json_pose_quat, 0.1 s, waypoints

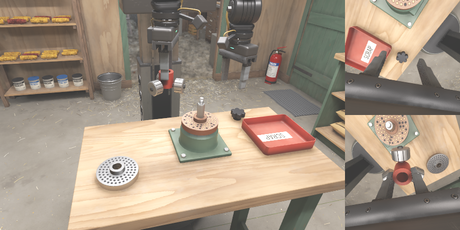R 454 -105 235, 1 0 -100, 90 -43 1, 37. L 416 124 171, 1 0 -100, -96 -27 0, 68. Base. Camera 1030 -253 462, -82 24 -52, 27 96 1
{"right": {"position": [0.454, -0.105, 0.235], "rotation": [0.002, 0.845, 0.535, 0.002], "gripper": 0.037}, "left": {"position": [0.416, 0.124, 0.171], "rotation": [0.001, -0.797, 0.604, -0.003], "gripper": 0.068}, "base": [0.000, 0.000, 0.000]}

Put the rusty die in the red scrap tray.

{"right": {"position": [0.425, -0.186, 0.195], "rotation": [-0.003, 0.846, 0.533, -0.001], "gripper": 0.000}, "left": {"position": [0.458, 0.041, 0.190], "rotation": [0.001, -0.805, 0.594, -0.002]}, "base": [0.000, 0.000, -0.001]}
